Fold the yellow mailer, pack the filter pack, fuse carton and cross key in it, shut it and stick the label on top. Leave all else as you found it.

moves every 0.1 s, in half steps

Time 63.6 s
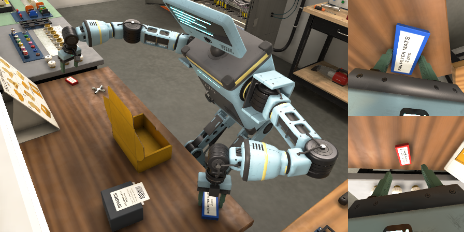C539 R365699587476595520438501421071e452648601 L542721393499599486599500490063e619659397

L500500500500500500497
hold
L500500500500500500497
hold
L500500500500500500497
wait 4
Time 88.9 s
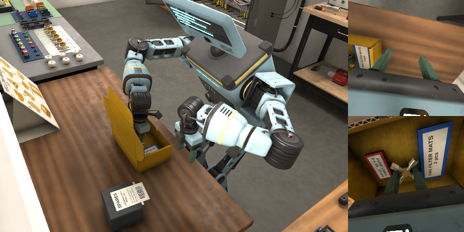C539 R465717463487599493555501416032e463647541 L520697431500600500552500415067e587648396

R498524498500500500510
hold
hold
hold
hold
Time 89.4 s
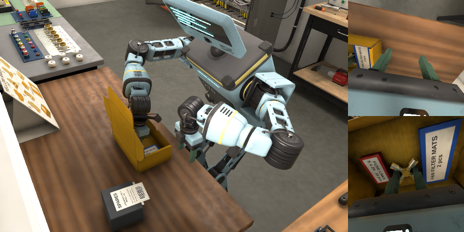C539 R465720462487599493555501416032e463649541 L520696431500600500552500415067e587648396

hold
hold
hold
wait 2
R502478502 L486494490503514506497
R505448503 L471488478504530512500
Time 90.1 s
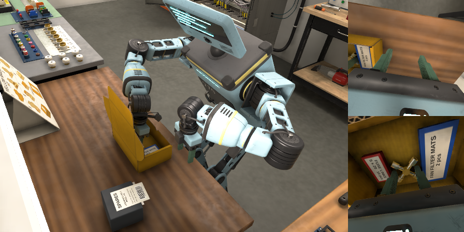C539 R465716463487599492555501416042e463648541 L518696429497600501546502411064e588648396

R507412505 L453482466505550520497
R509394507502496500497e508442511 L437478456506566525500e504504499
R513410508502478500500e506450513 L430474451506574527497
R515442508502458500497e500472514 L430474451506576527500
R516478510504438499500e492496517 L429480456506576529497
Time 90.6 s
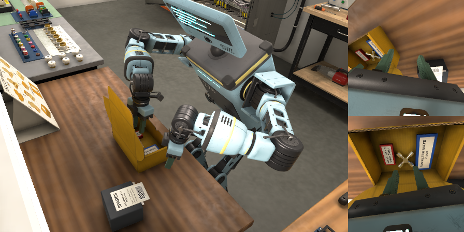C539 R469695465489599491572502430036e464637545 L501689417478596515483511402054e587650396

R516500510504424497497e490508514 L427486458506576529500
R518510512504418497500 L427498458506576529497
R518510512504416499497 L426506462506576529500
R518510512504418499500 L429510472506570527497
R518510514504418499497e493516505 L434512487505560523500
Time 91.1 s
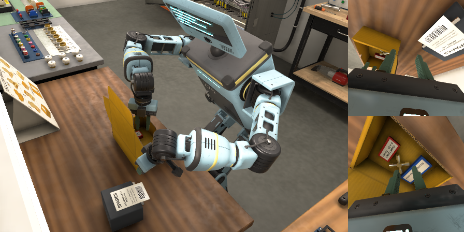C539 R474698468497600491600503500027e461641548 L481690407472588539423503436049e573656398

R518508514504418499500e495512505 L449512513502536514497
R516508512504420499497e496512503 L466508531499514506500
R514508510504436499500e498514498 L483502525498502502497
R509504507502456500497e498506502
R507502503500478500500e500502498 L500500500500500500497
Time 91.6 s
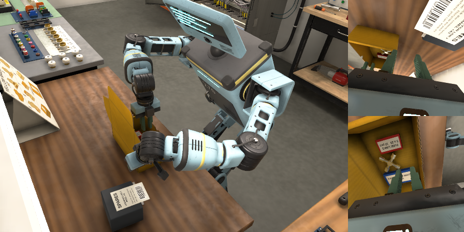C539 R477700470502600494584501554021e460644548 L475691411472586542417500444039e564658402

R502500502500494500497
L500500502500500500497
R498502500500500500497
L500500500500500500497
R500500500500500500497
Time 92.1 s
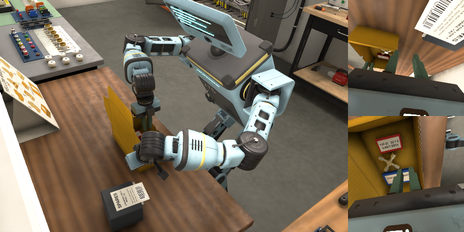C539 R477700470502600494583501555012e460644549 L475691411472586542417500445034e564658402

R500500500500500500485 L500500500500500500466
R502520500
R502548500500502498500
R502578500
R502592500500502500500e497542494
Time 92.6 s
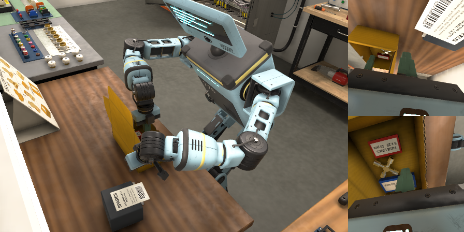C539 R477712470503600495584500555000e459650548 L475691412472586542417500445000e564658402

R504576501500502500500
R504544501
R502526500 L501500508
R500524500 L505500520
R500520500 L509500521498502500500
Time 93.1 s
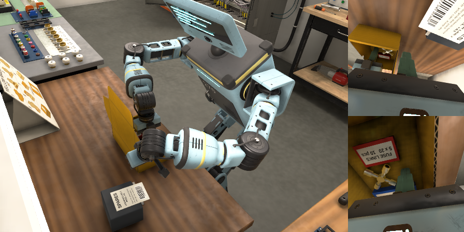C539 R478721471502600494584501554000e459655548 L476691414472587542417500445000e565658401

L512502512500502500512
L512502510507500503500
L514504514513500508528
L509504521520500511500
L502502526522500513532
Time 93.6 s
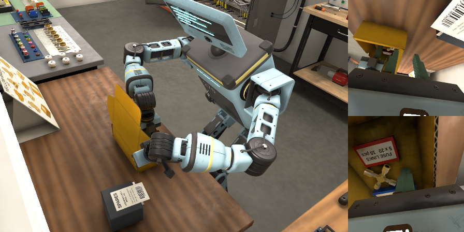C539 R478721471502600494584501554000e459655547 L479692419467580550417500445042e571661399

L490500532522500515500e520522495
L483500537524502515517e510522499
L480502541524502515500
L480502545522500515496
R500520500 L476504546516498510500
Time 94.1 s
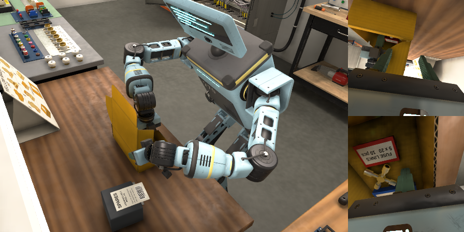C539 R478721471502600494584501554000e459655547 L475692429457563565417500445062e574668399

L473504540507500503477
L471500536
L470500529500500500470
L474502518
L481502509
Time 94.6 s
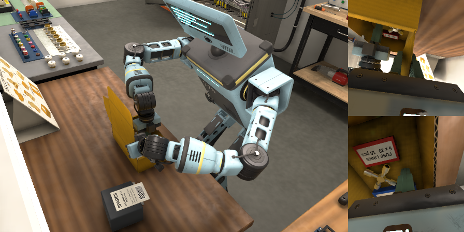C539 R478721471502600494584501554000e459655547 L469692437457562566416500446018e568670401

L488502504e494490501
Le498494500
hold
L497502496500498500491
L497502496500498500491
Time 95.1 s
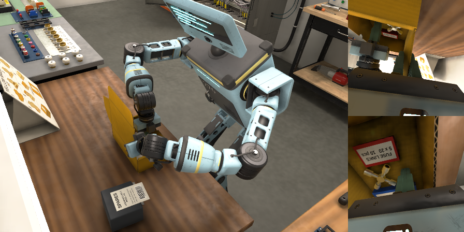C539 R478721471502600494584501554000e459655547 L468692437457562565416500445009e567669401

L498502498500500500494
L498502498500500500495
hold
hold
L500502498500498500516
L506502497
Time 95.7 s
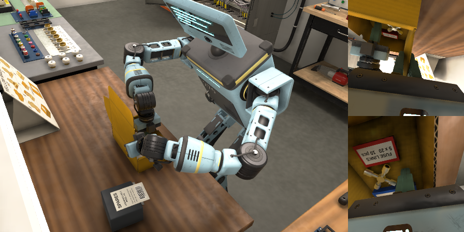C539 R478721471502600494584501554000e459655547 L468692437457562566416499446019e567669401

L514502496500498500538
L517502494495498497500
L521500491489500492517
L529490476482500486500
L535478459475500483505
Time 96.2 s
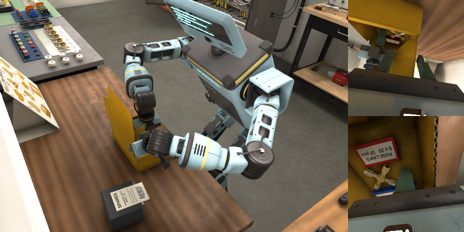C539 R478721471502600494584501554000e459655547 L474691435460569560416500445055e571666399

L539472450473500484500e513448492
L539474450473500484500
L525482466482500488500
L508492485
hold
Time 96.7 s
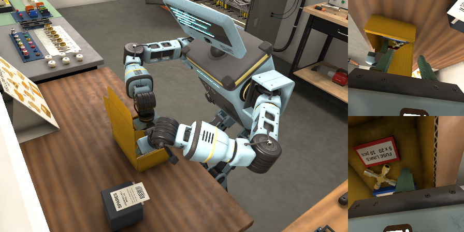C539 R478721471502600494584501554000e459656547 L482685425469583547416499445060e573657398

L498502498500500498500
hold
hold
R500500500
R498474500e502478500
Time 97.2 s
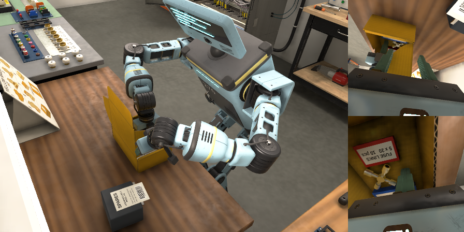C539 R478720471503600495584500554000e459656547 L482685425469583546417500445060e573657398

R498428500
R498388500 L503500504500500500489
R484394514498500498500 L514506514496500499500
R460414530493500495500e485462549 L528506528491500495466
R433444552489500492500e471482583 L548508552486500490500
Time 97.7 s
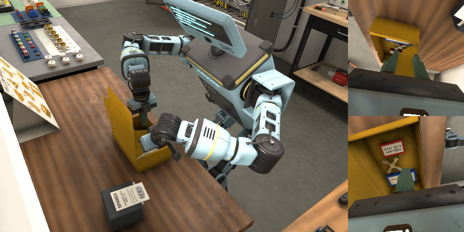C539 R472696475505599491584501554000e457644554 L486686430471586543417500445028e575656398

R413464569484500488500e465508606 L567510575480500487465
R406478576482500486500e469518611 L564514584476500485500
R404480576480500489500e477522610 L548518584475500483500
R403478572482500488500e488522599 L512524581477500483500
R401480571482500488500e494518584 L471530583478500485500
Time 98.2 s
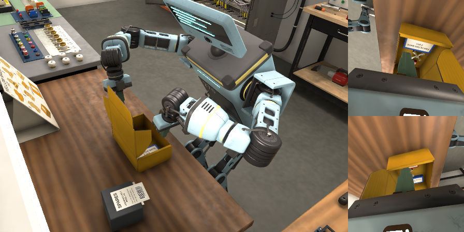C539 R446689495517595474584500554000e450648582 L496691452484596523417500445000e572650399

R402490546482500488500 L441538583477500483500
R403498514482500488500 L425538581477500483500
R411508474482500488500 L432532564482500488500
R425516444484500488500 L454524545487500492500
R460516433489500493500 L475514524
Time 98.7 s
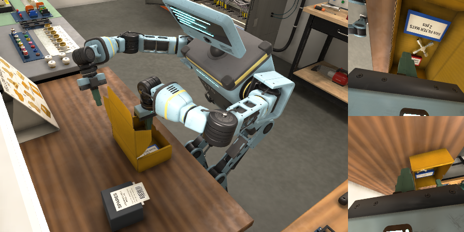C539 R423690492527587460584499554000e450654581 L480699469497600506417501445000e543648417

R501512439496500499500e504502445 L489506510498500498500
R519508461e505498475
R512502484e501496490
hold
hold
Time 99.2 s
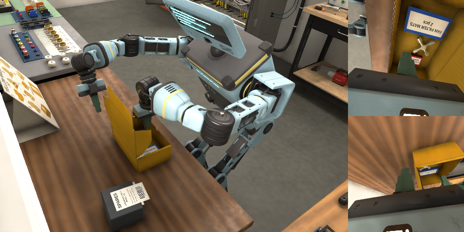C539 R425692486527587459584500554000e450655573 L479700470497600506417501445000e541649419

hold
hold
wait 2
R502500500
hold
hold
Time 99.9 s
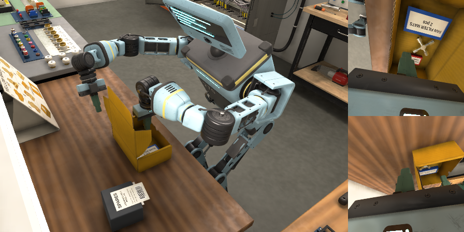C539 R425691486527587459584500554000e450655573 L480700470497600506417501445000e541648419

L500504500
L500526500e502506498
L502554500500502502500
L502580498
L502592498
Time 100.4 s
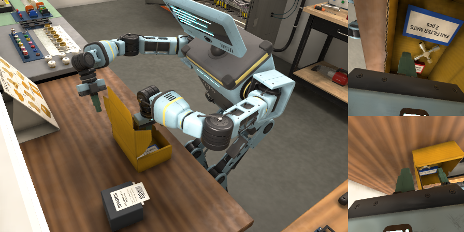C539 R425692486527587459584500554000e450654573 L480713470496600506416500445000e541653418

L500568500
L500538502
R510500499 L500524502e496506503
R518500495 L500524500
R518500499 L500522500
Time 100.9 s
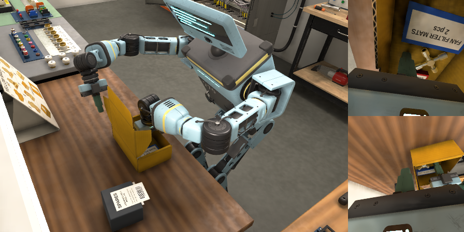C539 R428691485527587459584500554000e450655574 L480721470495600506416499445000e541658418

R515500506498500500512 L500522500500500500500
R515502508491500495500
R519502507484500490535
R522504499482500486500
R525502488480500485532
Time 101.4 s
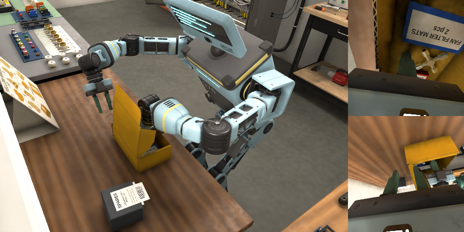C539 R433692486532580449584500554042e449659582 L480721470495600505416499445000e541658418

R525500476478500485500
R526500468476500485517
R529502464475498483500
R533502463478500485496
R533502459486500490500e503518490
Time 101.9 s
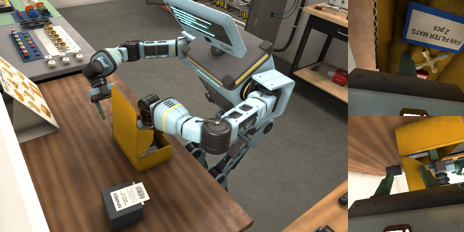C539 R442692478542563435584500554062e450668584 L480721470495600505416499445000e540658418

R526502458495500497479e501500476
R518502457e502496471
R513502462500502500470
R506502471
R499502480500500500500
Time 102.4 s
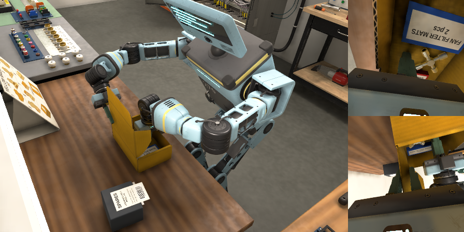C539 R446692469542562434584500554018e450668577 L480721470495600505416499445000e540658418

R496502488
hold
hold
R498502498500500500482
hold
hold
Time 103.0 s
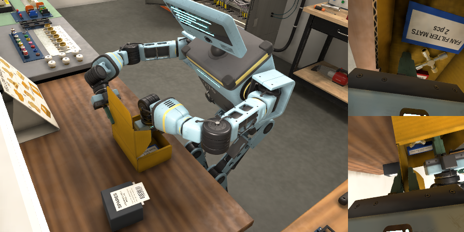C539 R446692468543562434584501555009e450668575 L480721470495600505416499445000e540658418

hold
hold
hold
R496502501500502500517
R499502506
R502502516502502500540
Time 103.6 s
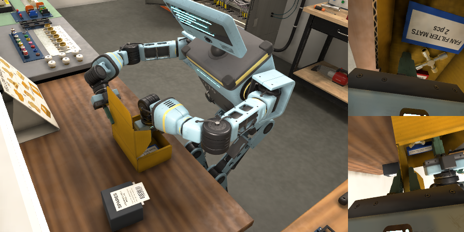C539 R446692469543562435583500555022e450668576 L480721470495600506416499445000e540658418

R503502522507502503529
R497500525513502508519
R487490536520500513500
R475478550525500517505e496446515
R470472557527500518500
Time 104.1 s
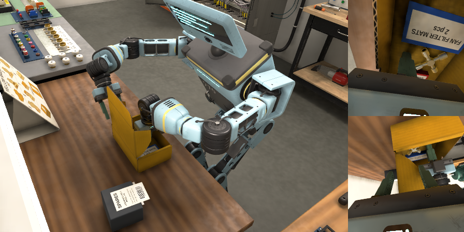C539 R444690478536574444584501554060e449660581 L480721470495600505416499445000e540658418

R471472555527500516500
R482484533518500510500
hold
R496504501
hold
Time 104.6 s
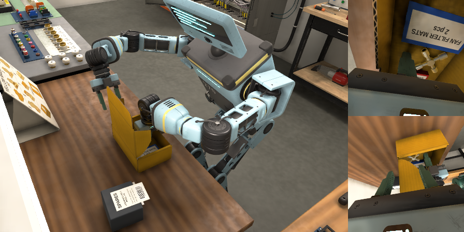C539 R440686486530583454584500554060e450654583 L480721470495600505416499445000e540658418

hold
hold
R495502497
R495504497
hold
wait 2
